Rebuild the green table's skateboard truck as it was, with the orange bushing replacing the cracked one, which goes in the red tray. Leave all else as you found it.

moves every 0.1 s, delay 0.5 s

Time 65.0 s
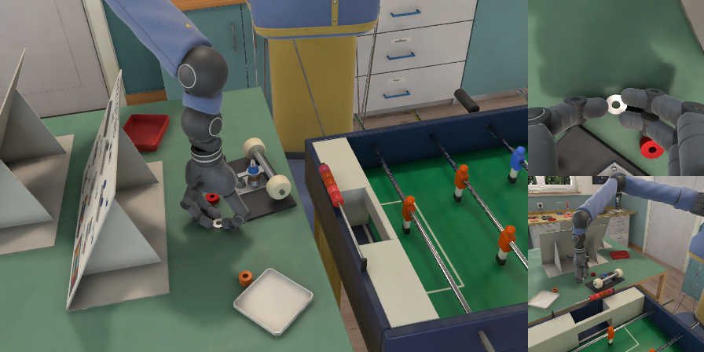C539 R459700461500600500412500548013t500479658i515515660m485514660e398569542

Rt500503499i500498500m500499500
Rt500501500i500499500
R501499501500499500500t500499500i500501500m500501500
Rt500497500i500503500m500503500
Rt500496500i500504500m500504500
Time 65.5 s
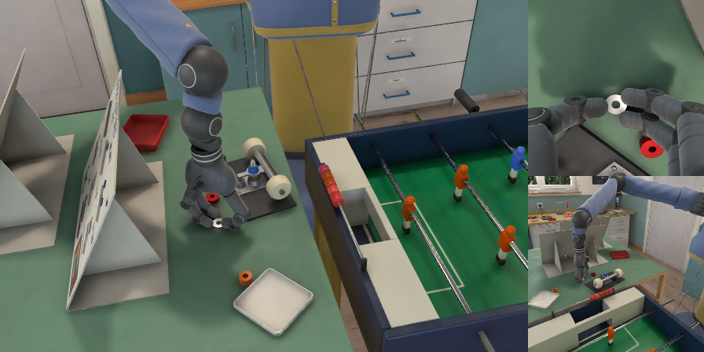C539 R459700461500600500412500548013t500479658i515515660m485514660e398569542

R501497500t500494500i500508500m500508500
R501491501501500501500t500493500i500513500m500514500
R501484501501501502500t500496500i500510500m500510500
R503475503501501503500i500505500m500505500
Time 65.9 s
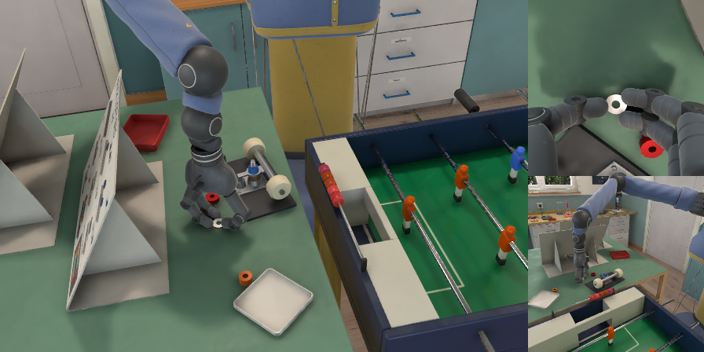C539 R459700461500600500412500547014t500479659i515515661m485515660e398569542

R505468506501500503500
R509466512i500499500
R511470517
R510478516
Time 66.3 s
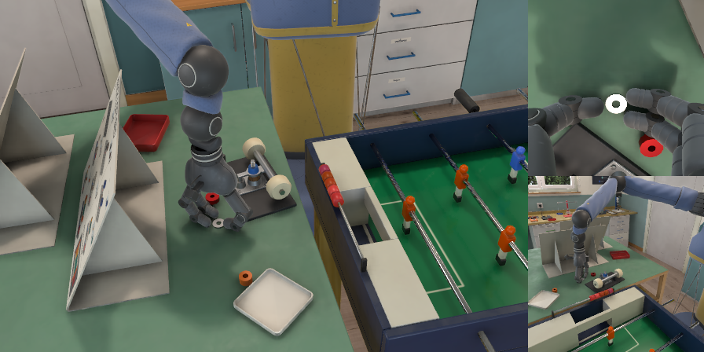C539 R459698461500600501412499547031t500472659i515526660m485525660e399567542

R508487512
R505494506
hold
hold
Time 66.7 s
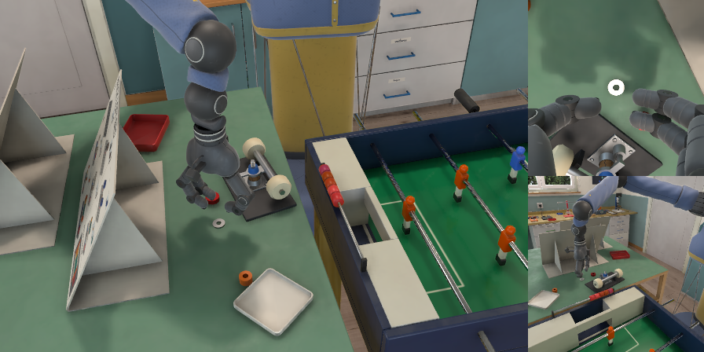C539 R461686465497600501412497548035t500471659i515528661m485528660e399559544

hold
hold
hold
Rt500498502i500503502m500502502
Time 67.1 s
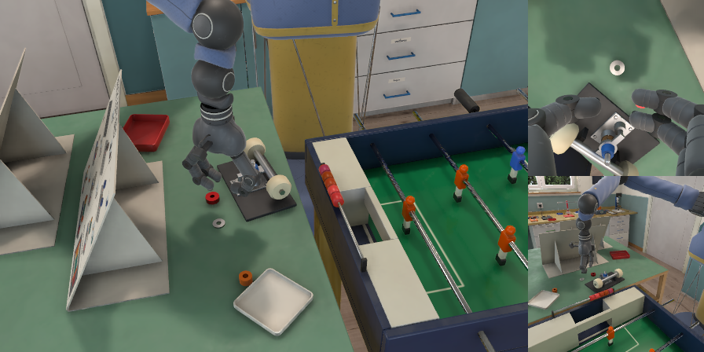C539 R464681468496600501412496547034t500471659i515528660m485528660e399558545

Rt500486512i500516512m500515512
Rt500462520i500538519m500538519
Rt500450516i500547515m500547515
Rt500456505i500540505m500540505
hold
Rt500489497i500513498m500514498
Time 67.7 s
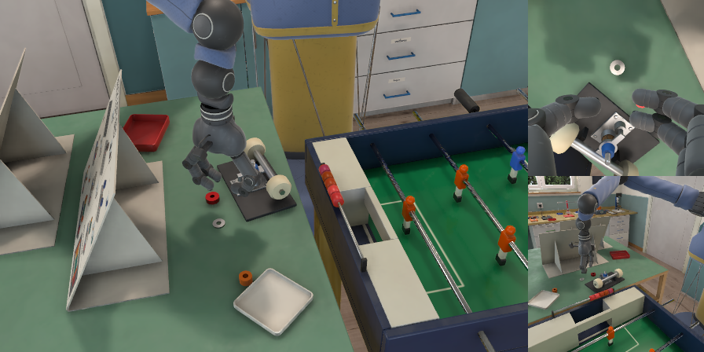C539 R464681468497600502412496547044t500467663i515533665m485533665e399558545

hold
Rt500498499i500504499m500504499
R501498502t500508500i500491500m500490500
R502498503500501500500t500512500i500488500m500488500
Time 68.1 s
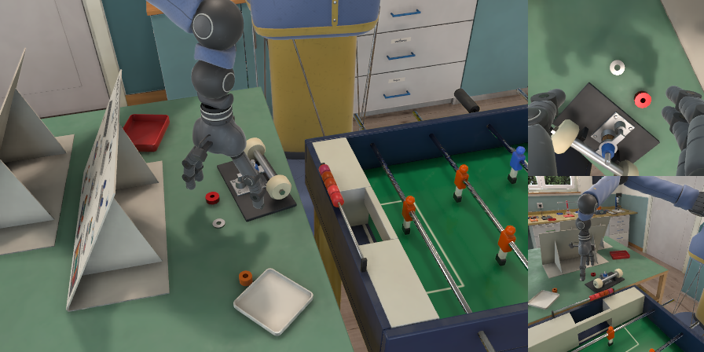C539 R464681468497600502412496547148t500412678i515583680m485583680e399558545

R503497503500502500500t500511499i500489499m500489499
R503497504500502500500t500508499i500490499m500490499
R504496506500502500500t500506500i500489500m500489500
R505496507500503500500t500506500i500488500m500488500
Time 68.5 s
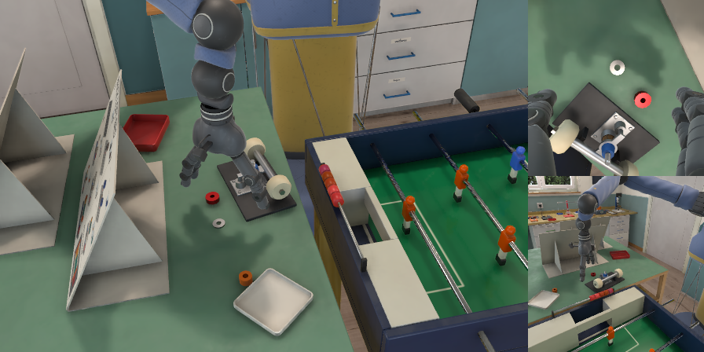C539 R464681469497600502412496547152t500411677i515587679m485587679e399558545

R505495507500504500500t500506500i500488500m500488500
R505495507500505500500t500507500i500488500m500488500
R506495508500505500500t500508500i500488500m500488500
R507495509501506500500t500509500i500488500m500488500e501498500
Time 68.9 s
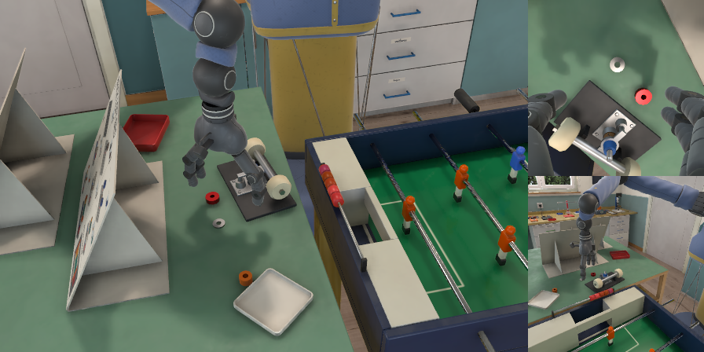C539 R465680470497600502414496551122t500425677i515569678m485570678e398557545

R508494510501506500500t500509500i500488500m500488500
R508494510500506500500t500509500i500488500m500488500
R507495510500507500500t500510500i500488500m500488500
R506495509500507500500t500510500i500488500m500488500
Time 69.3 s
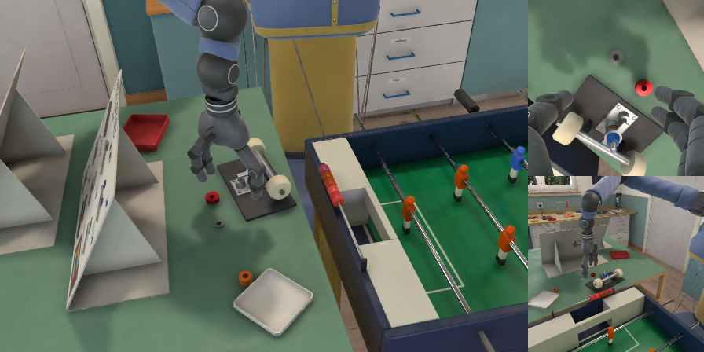C539 R467679473497600502417496556101t500433677i515556678m485556678e397557546

R506495509500507500500t500511500i500488500m500488500
R507495510500506500500t500512500i500488500m500488500
R508495510500506500500t500512500i500494500m500489500
R508494509500507500500t500512500i500495500m500495500e503495500
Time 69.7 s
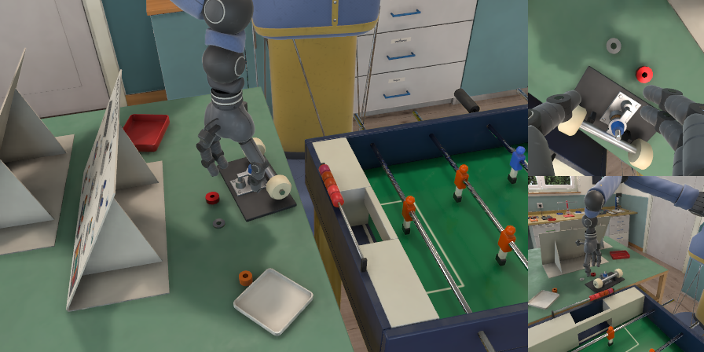C539 R469677477497600502423496564075t500444677i515542678m485542678e397556547

R507495510501507500500t500512500i500496500m500497500e505490501
R507495510500506500500t500512500e505490501
R507495510500506500500t500502499i500497499m500496499e502494501
R507495510500506500500t500503500i500499500m500499500
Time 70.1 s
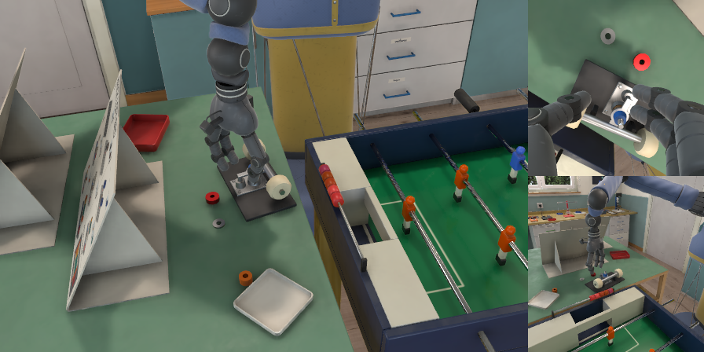C539 R472675481497600502430497571047t500459677i515528678m485528678e396556547

R507496509500506500500t500503500i500498500m500499500
R506496508500506500500t500507499i500497499m500497499
R506497508500505500500t500501500i500499500m500499500
R506498508500504500500t500500501i500501500m500501500
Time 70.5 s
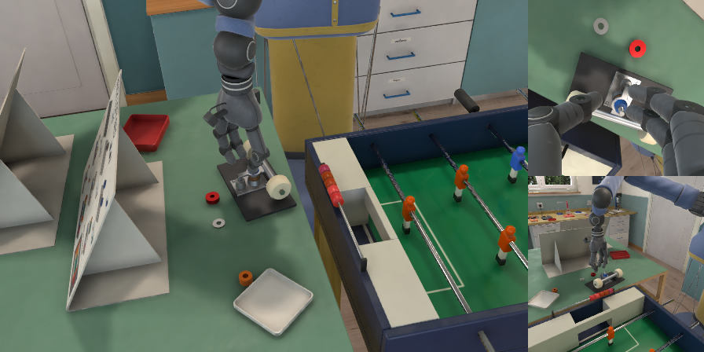C539 R475674485498600503437496578030t500472677i515524678m485524678e398551548

R505499506500503500500t500499501
R504499505500502500500
R503500504501502500500
R503500503
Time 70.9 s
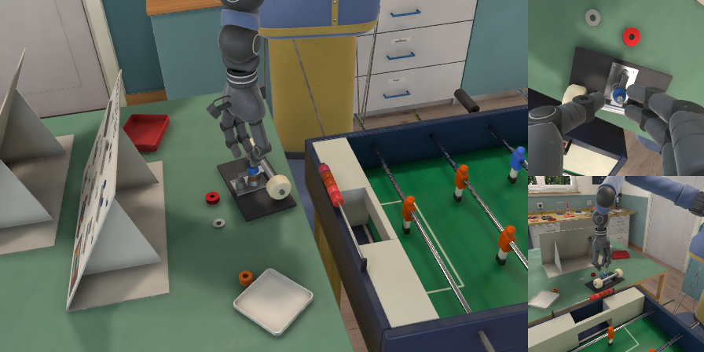C539 R477673489498600503445496583025t500475676i515523678m485522678e397551548

R502500502
hold
hold
hold
